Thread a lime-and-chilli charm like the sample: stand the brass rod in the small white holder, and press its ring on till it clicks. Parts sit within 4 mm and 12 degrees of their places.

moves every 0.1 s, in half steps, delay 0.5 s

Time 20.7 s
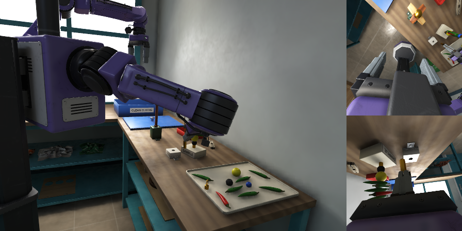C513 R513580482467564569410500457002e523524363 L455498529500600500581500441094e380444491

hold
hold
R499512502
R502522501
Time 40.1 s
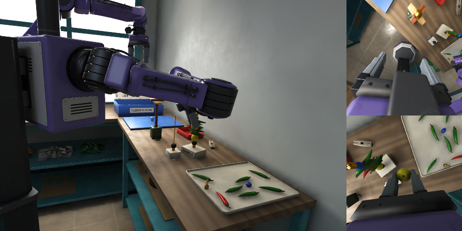C513 R522559471536593509523500403035e529517387 L455498529500600500581500441094e380444491

hold
R497498501
hold
hold
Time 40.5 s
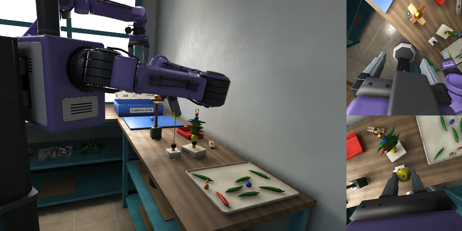C513 R505551479536593510527500404035e528513402 L455498529500600500581500441094e380444491

hold
hold
R504500512
R509502524
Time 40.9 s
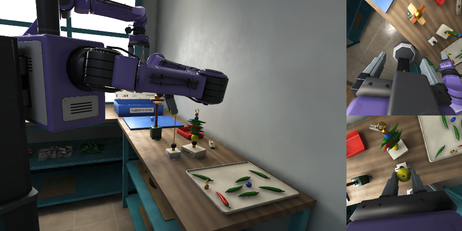C513 R504550480536593510527500404035e528513404 L455498529500600500581500441094e380444491

R511504535
R512506538
R511506529
R506506519
R504506508
R501508503
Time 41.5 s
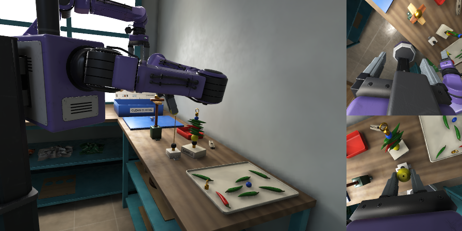C513 R505550483536593510527500404035e527513406 L455498529500600500581500441094e380444491

R500510500
R500510500
R500512500e497514501
R500512500
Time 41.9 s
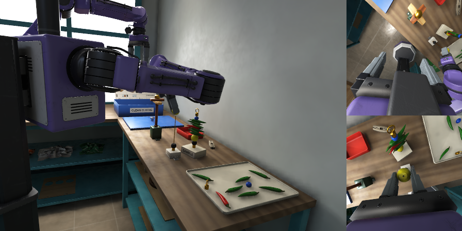C513 R506551486536593510527500404035e526514408 L455498529500600500581500441094e380444491

hold
hold
hold
hold
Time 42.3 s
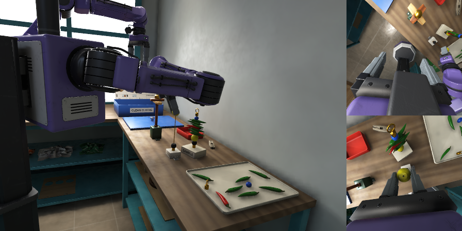C513 R506553486536593510527500404035e526515408 L455498529500600500581500441094e380444491

R500530500
R500560500
R500588500e492550493
R500596500e489560490
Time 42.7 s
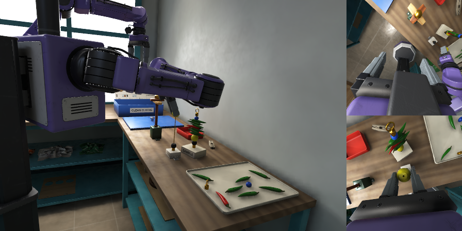C513 R506554486536593510527500404035e526516408 L455498529500600500581500441094e380444491

R500600500
R500600500
R499600497
R501596498e486546491
R501578498e488538492
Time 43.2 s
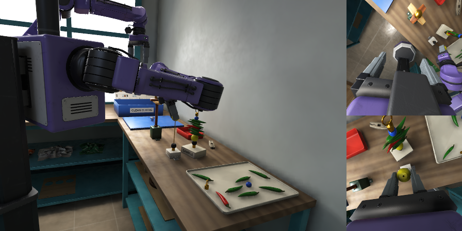C513 R506564487536593510527500404035e525522407 L455498529500600500581500441094e380444491

R500556500e489532494
R500532500e494516498
R498518499500500500513
hold
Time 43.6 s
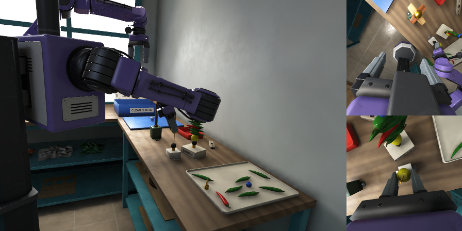C513 R506578487536593510527500404035e523529406 L455498529500600500581500441094e380444491

hold
hold
hold
hold
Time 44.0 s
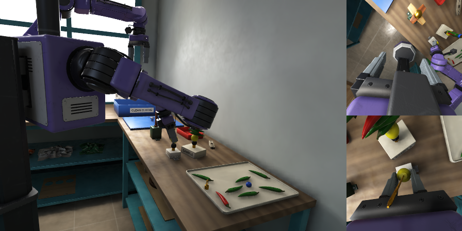C513 R507587486536593510527500404037e522533405 L455498529500600500581500441094e380444491

R489482494
R478462484
R468444457500498500500e513476479
R467436423e521468450
R493446385500496500500e525464401
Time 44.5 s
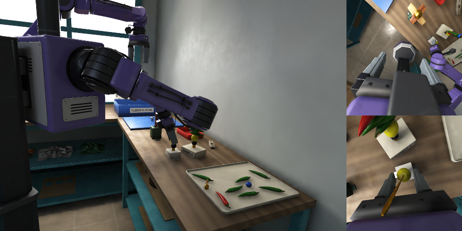C513 R506587486536593510527500404048e522533405 L455498529500600500581500441094e380444491

R526462357498494499500e524456356
R562484344498492499500e511450318
R587500344498490499493
R606512350498490499500
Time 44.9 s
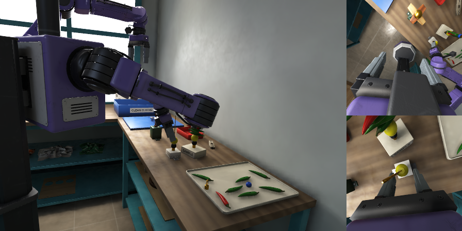C513 R503581482536593511527500404048e524530402 L455498529500600500581500441094e380444491

R618518358498490499493
R625524367498488499500
R629528375500488500493
R635532381500488500500
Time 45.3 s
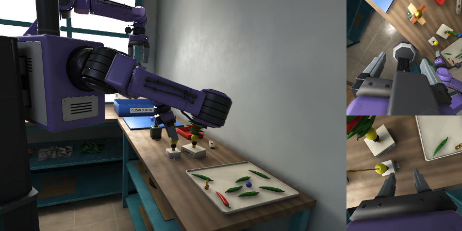C513 R511577457535593512531500405041e527523379 L455498529500600500581500441094e380444491

R640536387500490500500
R644542395501492498500e455450445
R640546404501494498500e472466469
R617550424
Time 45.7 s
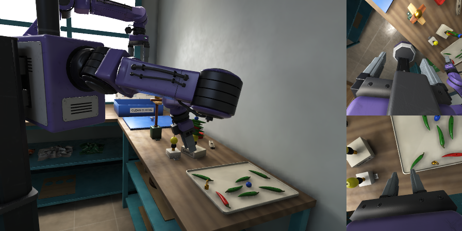C513 R528580440535593513536500407026e520509352 L455498529500600500581500441094e380444491

R587548443
R553534467
hold
hold
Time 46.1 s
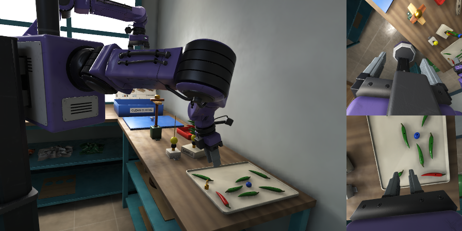C513 R549586424534593515540500409026e512500341 L455498529500600500581500441094e380444491

R501502498
hold
hold
R500522500
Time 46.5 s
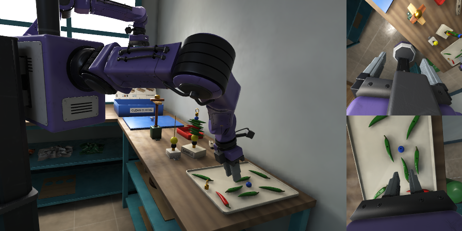C513 R561593416534593515541500409026e512500341 L455498529500600500581500441094e380444491

R500542500
R498556499
R499554502
R500542500
R499530502
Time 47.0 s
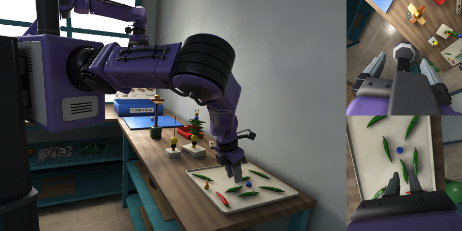C513 R561593416534593515541500409026e513500341 L455498529500600500581500441094e380444491

hold
hold
hold
hold
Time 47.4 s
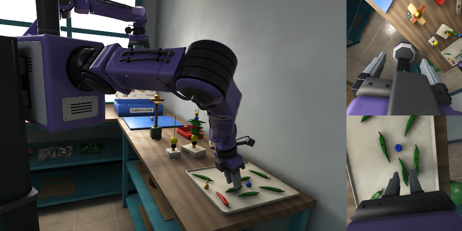C513 R561601416534593515541500409026e515503344 L455498529500600500581500441094e380444491

R500500500500498500483
hold
hold
R498500499500500500500
